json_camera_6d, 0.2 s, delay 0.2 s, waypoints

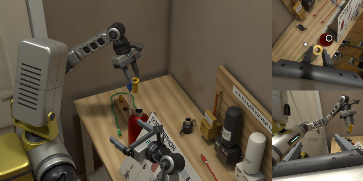R -30 137 1508, -67 -41 61, 74 -44 52, 110. L -8 -48 1840, 34 86 37, -69 50 -53, 31. Base. Camera 1450, -1 -77 -64
{"right": {"position": [-0.030, 0.137, 1.508], "rotation": [-0.054, -0.800, -0.598, 0.737, -0.436, 0.516], "gripper": 0.110}, "left": {"position": [-0.008, -0.048, 1.840], "rotation": [0.643, 0.078, -0.762, -0.688, 0.496, -0.529], "gripper": 0.031}, "base": [0.000, 0.000, 0.000]}

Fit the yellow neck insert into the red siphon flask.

{"right": {"position": [-0.030, 0.137, 1.507], "rotation": [-0.054, -0.800, -0.598, 0.737, -0.436, 0.516], "gripper": 0.110}, "left": {"position": [0.002, -0.044, 1.837], "rotation": [0.640, 0.079, -0.764, -0.690, 0.497, -0.527], "gripper": 0.027}, "base": [0.000, 0.000, 0.000]}
